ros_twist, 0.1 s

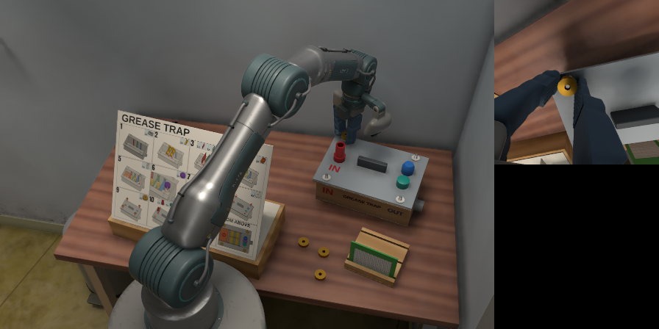R 470 -533 138, 0 0 -100, -92 -39 0, 27. Base. Camera -573 -78 1197, 69 -10 -72, -20 -98 -6

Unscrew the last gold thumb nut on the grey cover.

twist: {linear: {x: -0.008, y: -0.004, z: 0.004}, angular: {x: 0.00, y: 0.00, z: 0.00}}
gripper: {position: 0.042}
cmd_vel: {linear: {x: 0.000, y: 0.000}, angular: {z: 0.00}}
